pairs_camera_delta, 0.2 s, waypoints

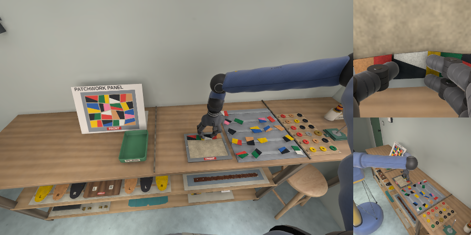R 195 107 880, 0 71 71, -100 -2 3, 36, tips 0 -30 176, 15 28 178, -15 29 178. Base. Head -5 45. Camera 725, 0 -71 -71

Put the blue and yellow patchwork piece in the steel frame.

position x=+0 y=-4 z=-3 grip=+1 thumb thumb_x=+0 thumb_y=+0 thumb_z=+0 index index_x=+0 index_y=+0 index_z=+0 middle middle_x=+0 middle_y=+0 middle_z=+0 | base forward=+0 left=+0 turn_left=+0.0
